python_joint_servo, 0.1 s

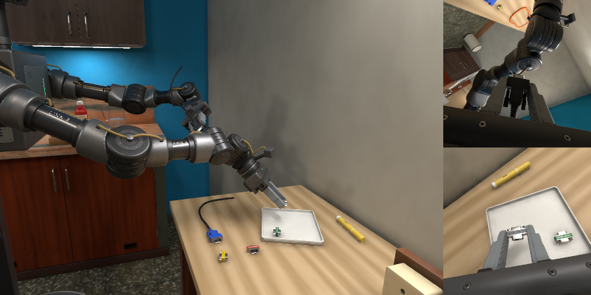R joints 61 22 -49 49 -27 -59 -94, 813 -374 67, 61 -37 -70, -52 -86 0, 30. L joints 74 -4 -47 38 -69 30 -22, 619 -150 263, -17 -97 -17, 66 -24 72, 33. Torso joints 720. Camera 407 -1095 440, 29 92 -25, 96 -30 0
right.servo_j([1.069, 0.381, -0.860, 0.848, -0.466, -1.035, -1.636])
right.gripper.move(0.030)
left.servo_j([1.290, -0.062, -0.829, 0.655, -1.209, 0.519, -0.375])
left.gripper.move(0.033)
torso.move(0.720)

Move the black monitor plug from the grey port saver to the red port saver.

right.servo_j([1.066, 0.379, -0.869, 0.838, -0.454, -1.021, -1.639])
right.gripper.move(0.000)
left.servo_j([1.290, -0.062, -0.828, 0.656, -1.209, 0.517, -0.374])
left.gripper.move(0.000)
